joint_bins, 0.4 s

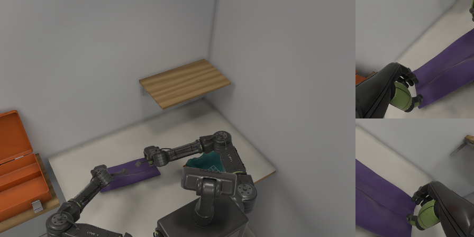R joints 85 27 -98 100 36 -79 93, 568 -83 67, 16 -3 -99, 97 -17 17, 31, tips 15 24 124, 21 70 125, 4 70 125, -13 71 122, -27 73 109. L joints 91 44 -105 101 49 -51 65, 574 161 67, 9 -2 -100, -98 18 -10, 29, tips 15 -26 123, 21 -68 125, 4 -71 125, -13 -71 122, -28 -73 109. Torso joints 366. Base. Camera -386 420 1429, 59 -41 -70, -54 -84 5

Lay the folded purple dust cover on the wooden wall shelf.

120 132 129 159 127 109 142 86 128 123 129 128 130 128 128 130 128 128 128 128 128 128 128 121 136 128 143 111 126 140 85 127 134 129 128 125 129 128 126 128 128 128 128 128 128 128 128 128 128 128
